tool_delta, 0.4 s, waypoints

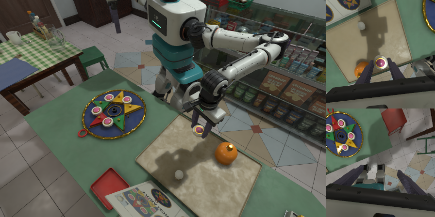R -261 410 947, 0 100 0, -34 0 94, 128. L 154 582 366, 1 100 0, -60 1 80, 51. Base. Camera 731, 0 77 64, 100 -1 0

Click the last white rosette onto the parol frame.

R500500500 L565628518499500500490 B500500500
